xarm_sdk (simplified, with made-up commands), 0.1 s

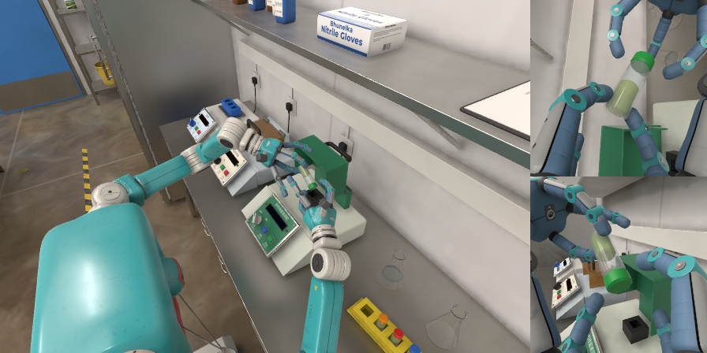R 559 -28 387, 39 90 19, 71 -16 -69, 126, tips 0 -94 110, 30 0 123, 0 62 123, -30 0 123. L 558 32 420, 64 -66 -39, -77 -56 -31, 126, tips 0 95 110, 16 0 125, 0 -63 123, -16 0 125. Camera 203 -507 940, 31 69 -65, 89 -46 -6
right.set_servo_cartesian([559.4, -28.2, 386.6, -74.2, -44.3, -34.7])
right.set_gripper_position(850)
right.move_thumb(0.0, -94.3, 110.2)
right.move_index(30.0, 0.0, 123.2)
right.move_middle(0.0, 62.4, 123.0)
right.move_ring(-30.0, 0.0, 123.2)
left.set_servo_cartesian([557.8, 31.6, 419.7, -140.8, -60.2, -89.3])
left.set_gripper_position(850)
left.move_thumb(0.0, 94.6, 109.9)
left.move_index(16.2, 0.0, 124.7)
left.move_middle(0.0, -62.8, 123.5)
left.move_ring(-15.8, 0.0, 124.5)

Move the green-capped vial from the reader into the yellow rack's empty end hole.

right.set_servo_cartesian([560.8, -25.7, 387.5, -74.2, -44.3, -34.7])
right.move_index(29.7, 0.0, 123.1)
right.move_middle(0.0, 62.7, 123.8)
right.move_ring(-29.7, 0.0, 123.1)
left.set_servo_cartesian([557.8, 31.5, 419.7, -140.8, -60.2, -89.4])
left.move_thumb(0.0, 95.2, 110.4)
left.move_index(3.5, 0.0, 118.7)
left.move_middle(0.0, -62.7, 123.7)
left.move_ring(-3.2, 0.0, 118.8)
